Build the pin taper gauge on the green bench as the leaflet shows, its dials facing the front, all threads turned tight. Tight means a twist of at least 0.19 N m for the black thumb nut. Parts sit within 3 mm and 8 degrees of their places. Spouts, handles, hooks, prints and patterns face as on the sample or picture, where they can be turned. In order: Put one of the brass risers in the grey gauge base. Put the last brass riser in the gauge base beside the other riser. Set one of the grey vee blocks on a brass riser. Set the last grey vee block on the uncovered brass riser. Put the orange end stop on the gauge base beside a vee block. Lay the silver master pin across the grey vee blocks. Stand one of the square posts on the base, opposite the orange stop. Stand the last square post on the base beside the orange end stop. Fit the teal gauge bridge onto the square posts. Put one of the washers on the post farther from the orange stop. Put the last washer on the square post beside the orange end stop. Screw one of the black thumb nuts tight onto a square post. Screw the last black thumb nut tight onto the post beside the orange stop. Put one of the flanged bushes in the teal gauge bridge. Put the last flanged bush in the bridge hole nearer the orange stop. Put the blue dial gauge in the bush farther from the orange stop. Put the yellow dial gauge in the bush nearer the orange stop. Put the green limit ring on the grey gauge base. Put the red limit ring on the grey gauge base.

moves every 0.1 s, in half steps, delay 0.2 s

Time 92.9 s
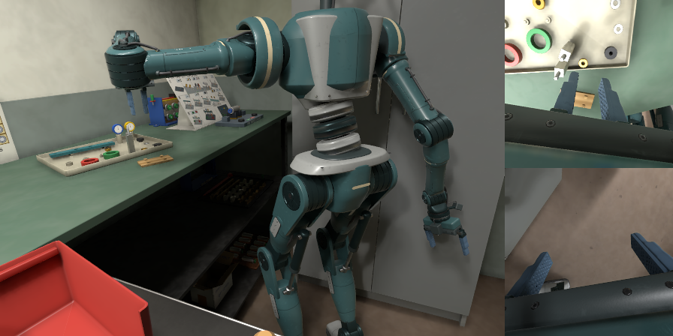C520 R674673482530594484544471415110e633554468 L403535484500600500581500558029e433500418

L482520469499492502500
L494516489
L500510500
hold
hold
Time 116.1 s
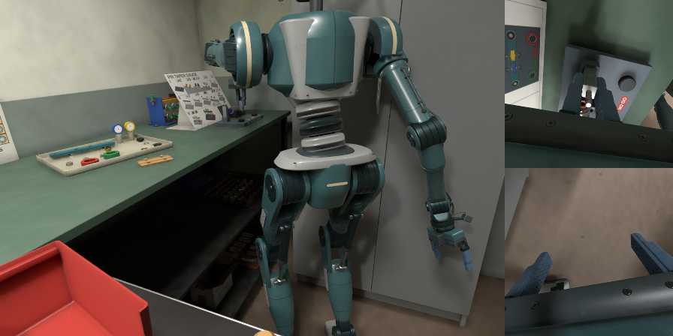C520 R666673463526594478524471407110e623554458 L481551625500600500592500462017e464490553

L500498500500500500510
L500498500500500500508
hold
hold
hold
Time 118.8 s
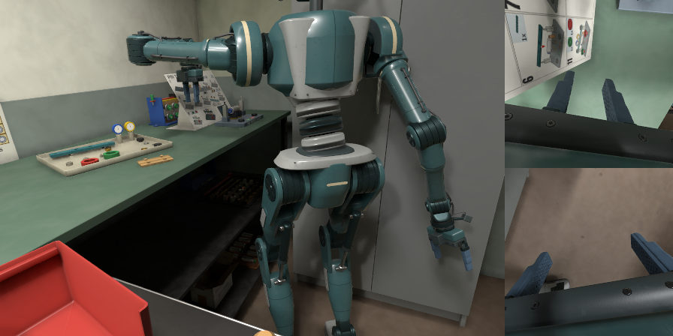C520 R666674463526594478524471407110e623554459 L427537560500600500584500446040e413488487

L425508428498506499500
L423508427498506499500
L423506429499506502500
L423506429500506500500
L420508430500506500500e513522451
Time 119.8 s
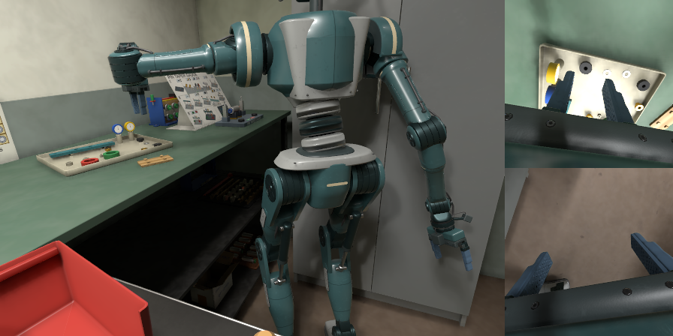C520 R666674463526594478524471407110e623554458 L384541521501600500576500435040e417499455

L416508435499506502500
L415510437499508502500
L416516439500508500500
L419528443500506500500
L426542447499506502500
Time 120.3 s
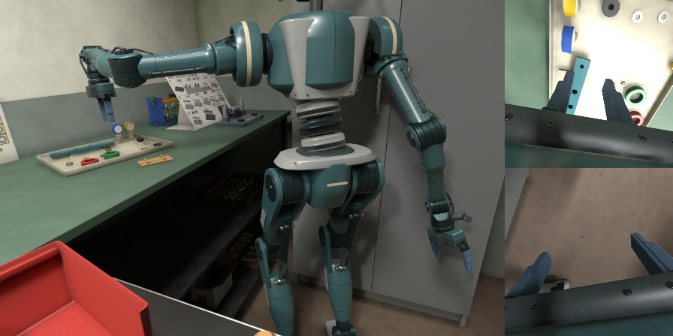C520 R666674463526594478524471407110e623554458 L364544504501600500572499431040e417498454

L444552463499506502500
L465554480
L486540492
L496524499
hold
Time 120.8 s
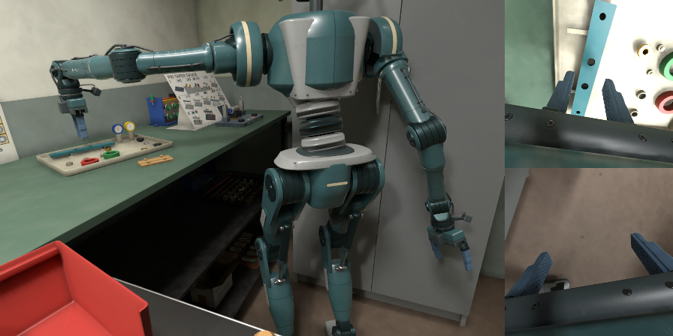C520 R666673463526594478524471407110e623554458 L349556493501600500569499428040e415497460

L499502502
hold
hold
L500508500
L499516497
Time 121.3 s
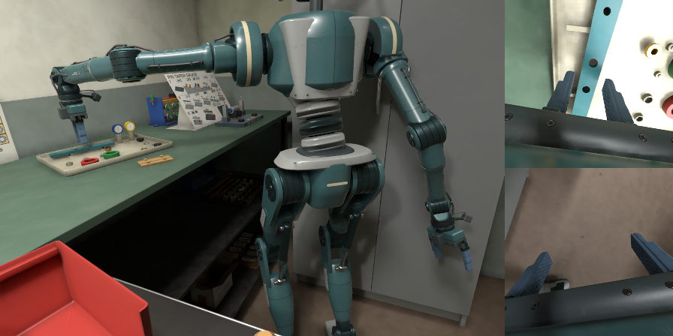C520 R666674463526594478524471407110e623554458 L349557493501600500569499428040e415497460

L500524496499500502500
L499530497
L501524498
L500512500
hold
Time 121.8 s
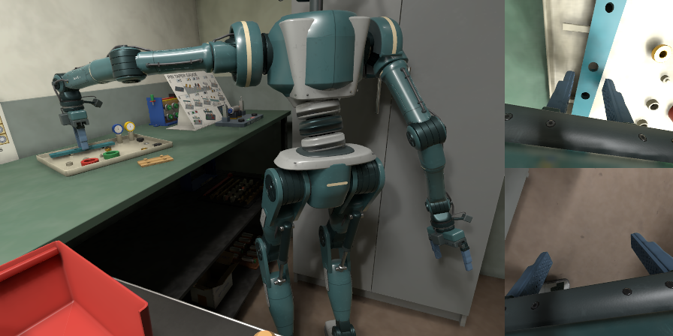C520 R666673463526594478524471407110e623554458 L349564493500600500569500428040e415497460

hold
L500500500500500500480
hold
hold
hold
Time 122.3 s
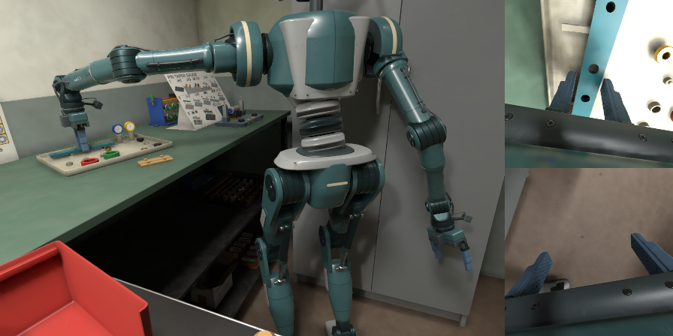C520 R666674463526594478524471407110e623554458 L349564493500600500569500428028e415497461

hold
hold
L500484500500500500490e503508497
L502466501
L507442505
L515422512
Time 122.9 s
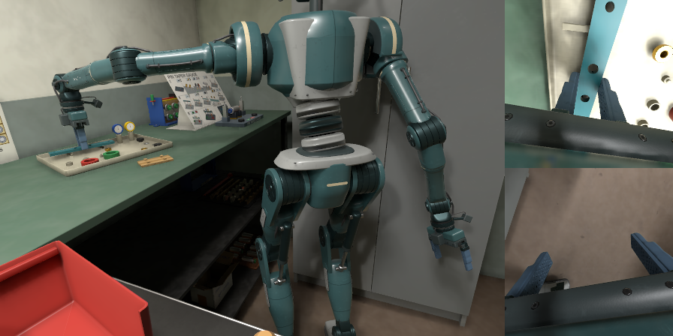C520 R666673463526594478524471407110e623554458 L349559493500600500569500428027e416498460

L530416527500498500500
L547422540500496500500
L559438551500494500500
L568454561500492500500
L574470568500492500500
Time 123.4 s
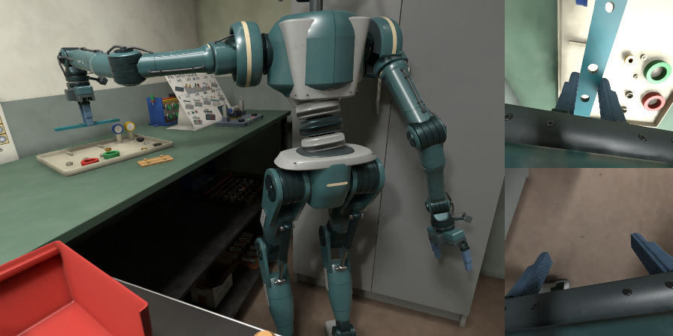C520 R666673463526594478524471407110e623554458 L358541501499600500571500430027e417498456

L578480569499494497500
L578486569499494497500
L579488572501492498500
L580488570501492498500
L579488572501494498500
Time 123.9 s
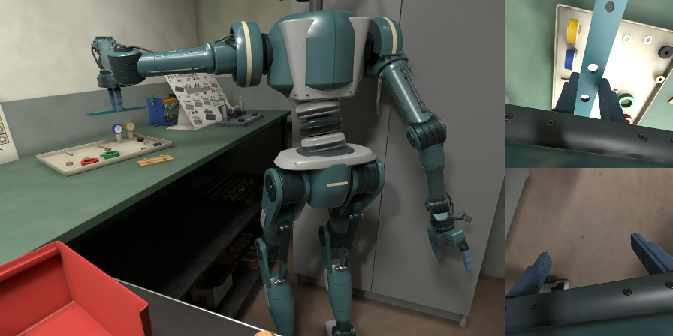C520 R666673463526594478524471407110e623554458 L379535520499600499576500435027e416497458

L577488571500494500500
L578488569500492500500
L580488570501492498500
L578488569501492498500
L578486569500492500500
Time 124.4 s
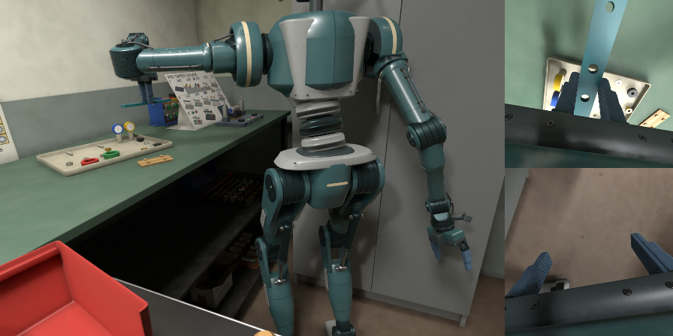C520 R666674463526594478524471407110e623554458 L400532540500600499581500441027e414493468

L576486568500494500500e500474560
L578486569502494501500e501468563
L576486568503492499500
L578488569501492498500
L577488571500492500500
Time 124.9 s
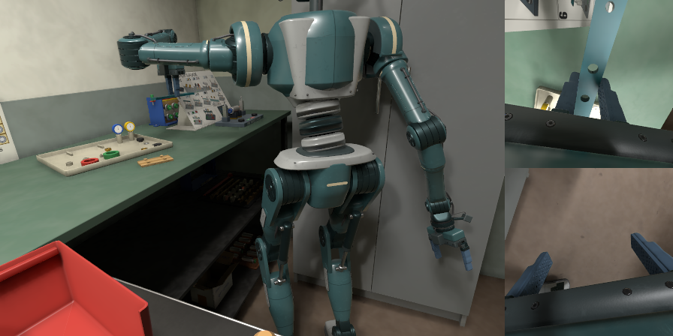C520 R666674463526594478524471407110e623554458 L424528561500600500585500447027e413486485

L577486571500492500500
L578486569500494500500
L576486568500494500500e531474579
L576486568503492499500e537472577
L578486569503492499500e543476577
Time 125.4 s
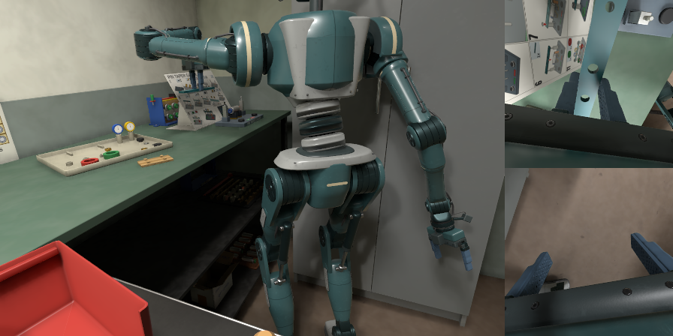C520 R666673463526594478524471407110e623554458 L445525580500600499588500453027e420480508

L578490569500492500500e549482577
L577498571500494500500e556488578
L576506568502494501500e558492572
L570528562502494501500
L561548554500494500500
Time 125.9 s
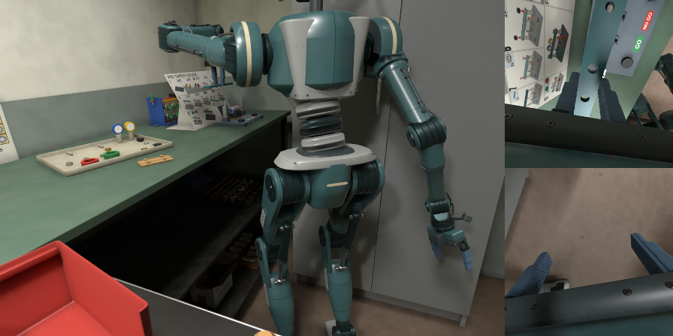C520 R666674463526594478524471407110e623554458 L464524597500600499591500459027e434475529

L539558537501496498500
L519556518
L505538504
L500518500
hold
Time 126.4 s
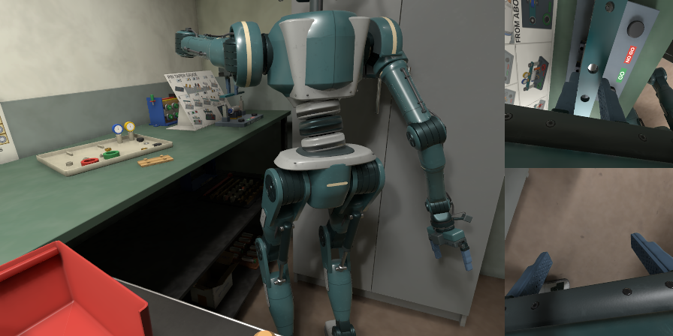C520 R666673463526594478524471407110e623554458 L473537606501600500592499462027e441481538

hold
L500500500
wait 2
L501500498
L501502498
L501504498
L500508500
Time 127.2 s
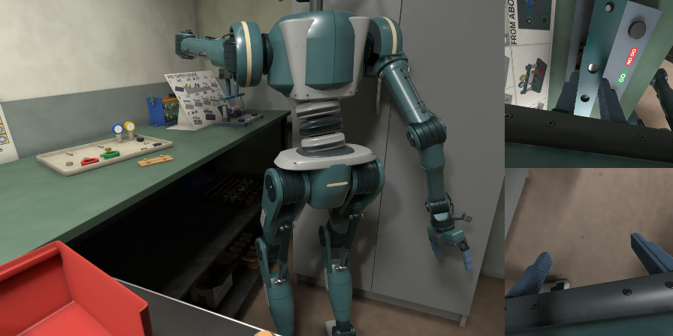C520 R666674463526594478524471407110e623554458 L473538606501600500592499462027e441482538

L500510500
L500510500
L500510500
L500510500
L500510500
